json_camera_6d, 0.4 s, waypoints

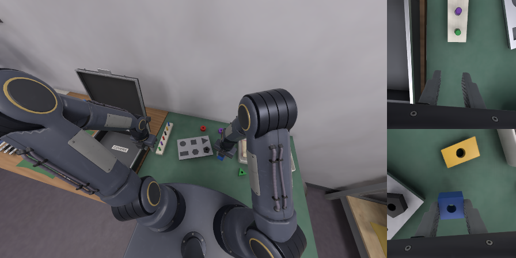R 166 159 770, 0 58 82, 83 46 -32, 35. L -237 104 698, 0 59 81, 97 20 -15, 30. Base. Head 14 54. Camera 1576, 0 -58 -81
{"right": {"position": [0.166, 0.159, 0.770], "rotation": [0.558, -0.677, 0.480, 0.830, 0.456, -0.321], "gripper": 0.035}, "left": {"position": [-0.237, 0.104, 0.698], "rotation": [0.250, -0.785, 0.567, 0.968, 0.203, -0.146], "gripper": 0.030}, "base": [0.000, 0.000, 0.000], "head": [0.243, 0.948]}

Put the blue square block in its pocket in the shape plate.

{"right": {"position": [0.065, 0.096, 0.801], "rotation": [0.105, -0.810, 0.577, 0.994, 0.088, -0.058], "gripper": 0.000}, "left": {"position": [-0.237, 0.104, 0.698], "rotation": [0.250, -0.785, 0.567, 0.968, 0.203, -0.146], "gripper": 0.030}, "base": [0.000, 0.000, 0.000], "head": [0.244, 0.946]}
